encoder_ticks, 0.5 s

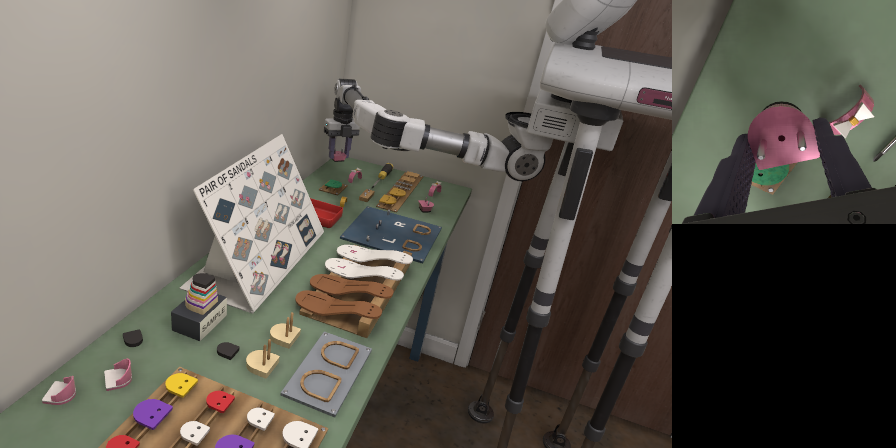R joints -24 95 91 79 -95 -91 -9, 819 -154 93, -1 1 -100, -71 -71 0, 45. Torso joints 598. Base. Camera 204 1492 761, 30 -83 -47, -91 -39 11
1771,3130,3078,2942,965,1012,1941,45,598,0,0,2048

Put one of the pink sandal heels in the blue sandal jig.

1771,3130,3078,2943,965,1012,1940,41,598,-58,1,2051
